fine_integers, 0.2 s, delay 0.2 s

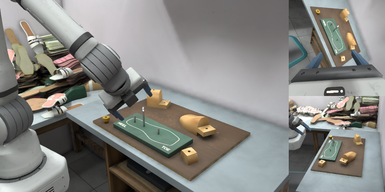R 297 -274 230, 66 16 -74, 72 -44 54, 96. Camera -254 -734 568, 73 56 -40, 60 -80 -4
29676,-27359,23022,22705,14994,9979,9594

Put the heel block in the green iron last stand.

36409,-23157,21590,16753,21653,7277,8600
